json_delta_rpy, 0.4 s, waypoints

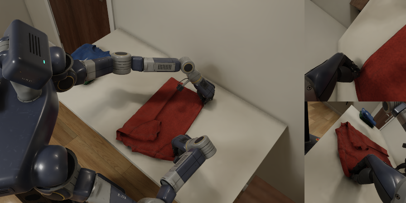R 507 -30 816, 0 1 -100, -37 93 0, 0, tips 14 39 125, 22 51 126, 4 51 125, -13 47 122, -27 49 109. L 721 237 817, 16 14 -98, -67 74 0, 0, tips 16 -41 125, 22 -53 126, 3 -45 125, -12 -47 122, -28 -49 109. Base. Camera 268 -593 1897, 14 63 -77, 98 -21 0

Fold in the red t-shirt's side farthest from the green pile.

{"right": {"position": {"x": 0.0, "y": 0.0, "z": -2.0}, "rotation": {"roll": -0.2, "pitch": 0.3, "yaw": 0.0}, "thumb": {"thumb_x": 5.7, "thumb_y": 39.2, "thumb_z": -20.6}, "index": {"index_x": -3.3, "index_y": -22.3, "index_z": -11.1}, "middle": {"middle_x": 1.0, "middle_y": -9.6, "middle_z": -4.9}, "ring": {"ring_x": 0.0, "ring_y": 0.8, "ring_z": 0.0}, "little": {"little_x": 0.1, "little_y": 0.7, "little_z": 0.0}}, "left": {"position": {"x": -2.0, "y": 0.4, "z": -2.0}, "rotation": {"roll": 0.2, "pitch": 0.3, "yaw": 0.0}, "thumb": {"thumb_x": 3.7, "thumb_y": -36.6, "thumb_z": -20.1}, "index": {"index_x": -3.7, "index_y": 22.1, "index_z": -11.0}, "middle": {"middle_x": 2.4, "middle_y": 7.8, "middle_z": -4.7}, "ring": {"ring_x": 0.0, "ring_y": -0.8, "ring_z": 0.0}, "little": {"little_x": 0.1, "little_y": -0.2, "little_z": 0.0}}, "base": {"forward": 0.0, "left": 0.1, "turn_left": 0.0}}
